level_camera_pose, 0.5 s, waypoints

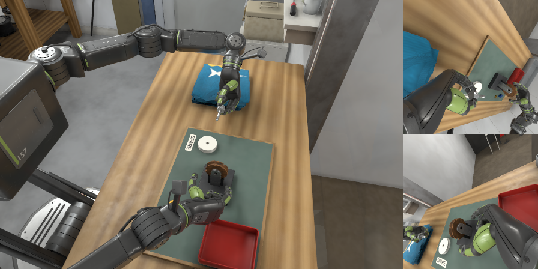R 29 649 422, 11 35 93, 93 29 -22, 50, tips 15 2 124, 15 91 126, 6 44 74, -10 40 66, -21 39 60. L 70 641 703, -48 8 -87, -33 -94 10, 15, tips 14 -32 123, 23 -62 125, 6 -62 124, -10 -43 56, -22 -42 51. Base. Camera 742, 1 74 67, 100 -1 0
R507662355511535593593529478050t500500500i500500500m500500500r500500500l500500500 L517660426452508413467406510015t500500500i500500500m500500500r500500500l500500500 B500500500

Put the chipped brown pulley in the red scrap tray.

R510662362513529595593531478051m500500499r500500499 L518660444452507413468406510000t503484495i499509497m500509496l501500500
